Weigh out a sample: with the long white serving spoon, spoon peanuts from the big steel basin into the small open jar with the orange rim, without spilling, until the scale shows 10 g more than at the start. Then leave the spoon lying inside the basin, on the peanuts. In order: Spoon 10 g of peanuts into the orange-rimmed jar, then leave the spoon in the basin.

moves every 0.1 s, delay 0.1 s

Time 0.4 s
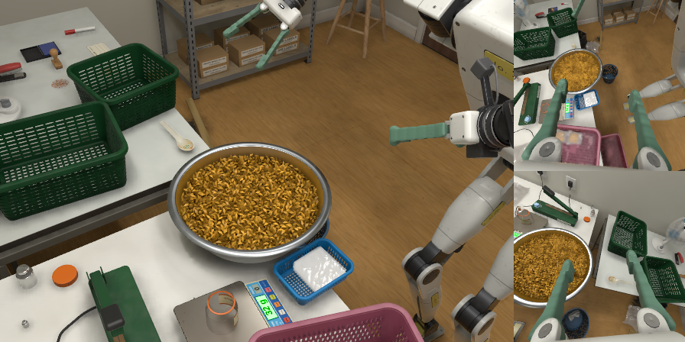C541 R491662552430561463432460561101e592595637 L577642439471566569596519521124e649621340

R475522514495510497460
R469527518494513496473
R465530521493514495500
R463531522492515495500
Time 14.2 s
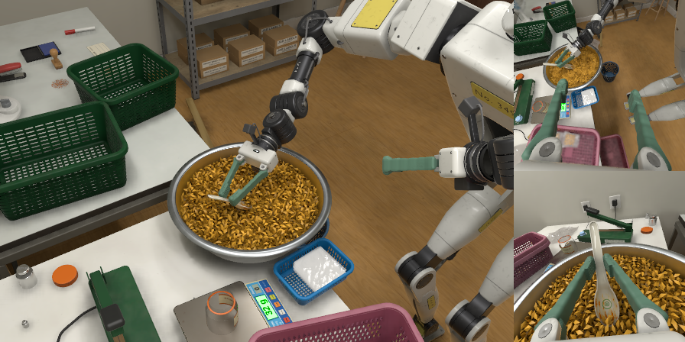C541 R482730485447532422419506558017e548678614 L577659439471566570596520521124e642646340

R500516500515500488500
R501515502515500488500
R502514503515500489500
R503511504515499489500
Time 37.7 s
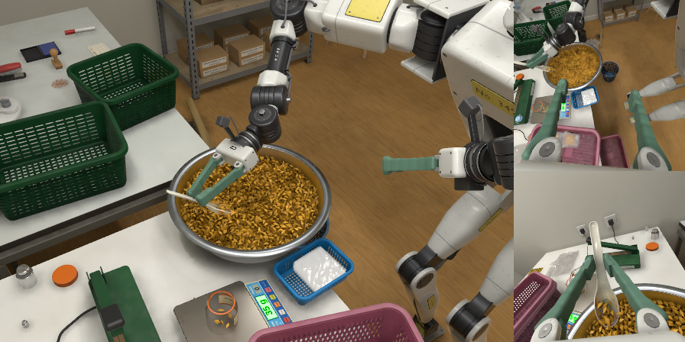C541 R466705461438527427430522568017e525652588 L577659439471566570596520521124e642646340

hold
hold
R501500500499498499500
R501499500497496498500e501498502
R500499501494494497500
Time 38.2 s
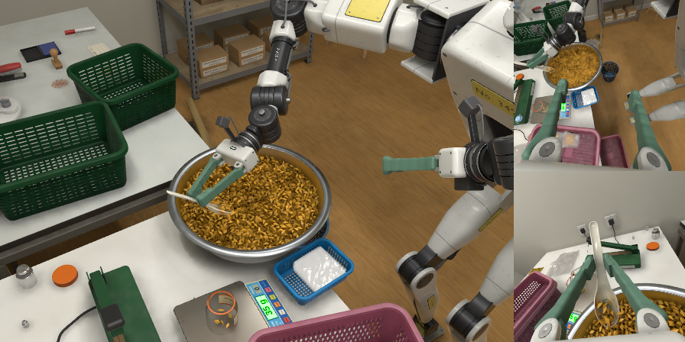C541 R466705461439527426429523567017e525652589 L577659439471566570596520521124e642646340

R501499501492492497500
R501500501493493497500
R501498500495495498500
hold
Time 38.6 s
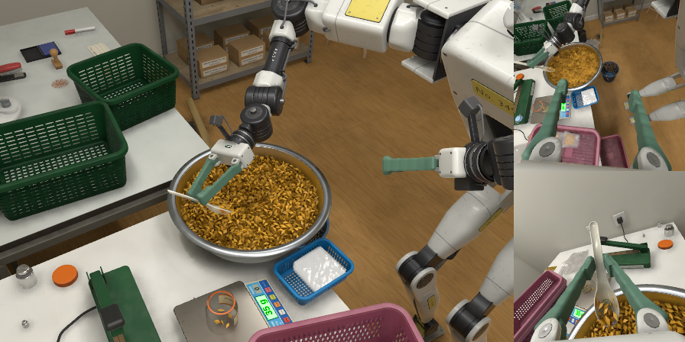C541 R466705461447522418425532557017e526653591 L577659439471566570596520521124e643646340

R501499500499499500500
hold
hold
hold
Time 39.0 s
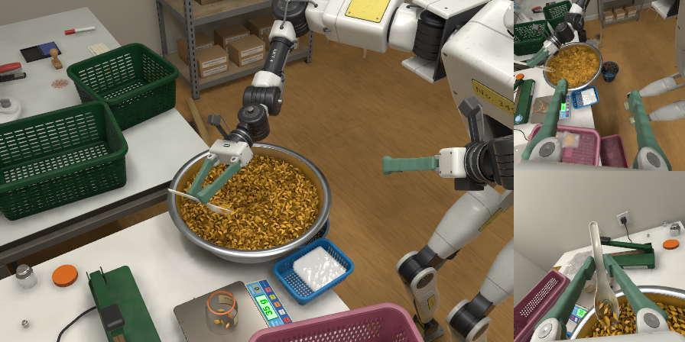C541 R467704461449521416423534555017e526653591 L577659439471566570596520521124e643646340

R500500500501502502500
R500500500502503503500
R500499500503505505500
R500499501504507506500
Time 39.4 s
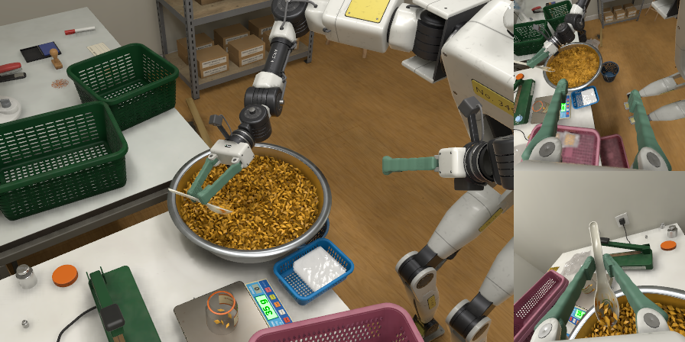C541 R467704461447521418424531557017e526653591 L577659439471566570596520521124e643646340

R500498501504508506500
R500498500504508506500
R501499500504508507500
R500499501503507507500
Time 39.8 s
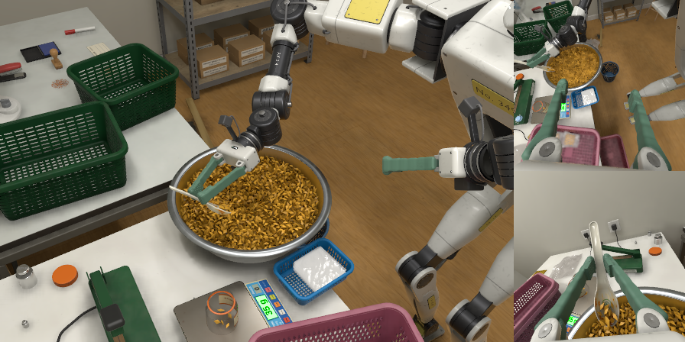C541 R467704462437520425428521566017e525654589 L577659439471566570596520521124e643646340

R500499501502506505500
R500499500501504503500
R500499500
R500499500
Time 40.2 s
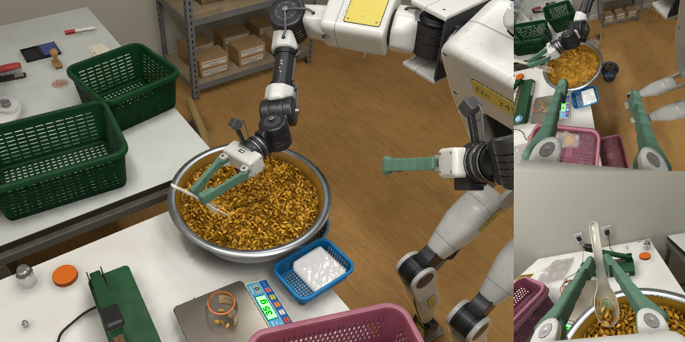C541 R467703462429518432433513573017e524656586 L577659439471566570596520521124e643646340

hold
hold
hold
R499502497502501499500
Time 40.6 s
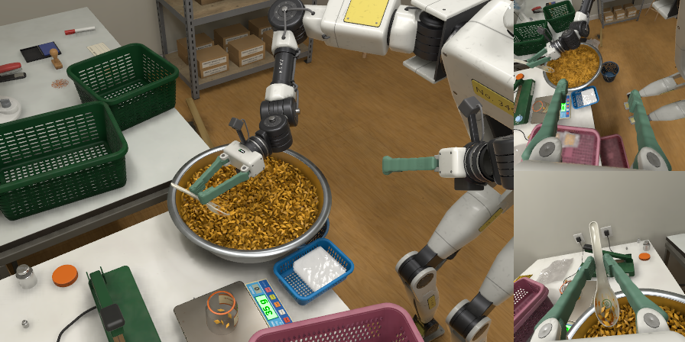C541 R467703462429518432433513573017e524656586 L577659439471566570596520521124e643646340

R497504493504502497500e495491490
R494506487507503494500
R492508483510503491500
R491510481512504490500e489475469
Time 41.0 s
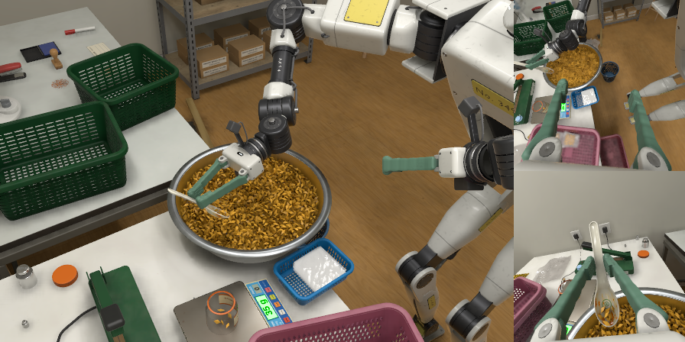C541 R465705459428524435435512575017e522653582 L577659439471566570596520521124e642646340

R491510481513505490500e489473459
R491509479512508491500e490480451
R491507475510510491500e491492447
R492508471507512493500
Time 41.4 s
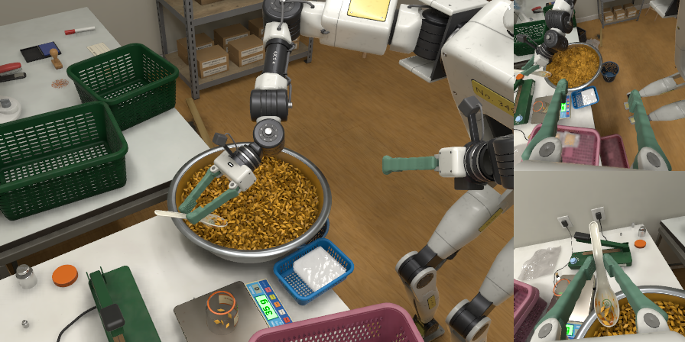C541 R461709450428543446443507582017e517644566 L577659439471566570596520521124e642645340

R493505469505515494500
R494504468503516495500
R495503467502515496500
R497505469502512497500
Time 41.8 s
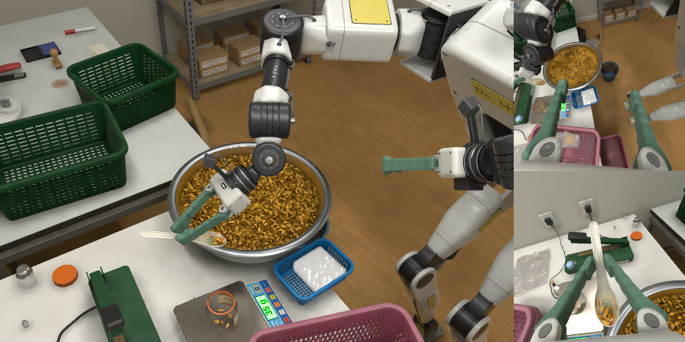C541 R458710439425553461458506590017e516646539 L577659439471566570596520521124e642646340

R499506470501509498500
R500508471500506500500
R500509472
R500509472500501502500
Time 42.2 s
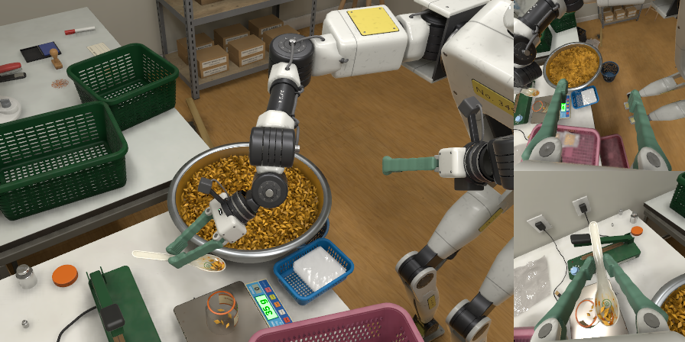C541 R456713424421557476474506596017e521650516 L577659439471566570596520521124e642645340

R500509474500500503500
R502505478498499505500
R504501484497499508500
R506496491497499512500
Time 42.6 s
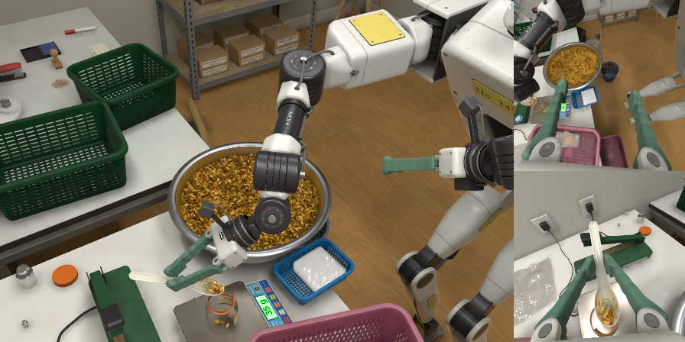C541 R456716414419554477475505597017e527653505 L577659439471566570596520521124e642646340

R509492497496500515500
R511490501496500517500
R513490503496500518500
R514490503495500519500
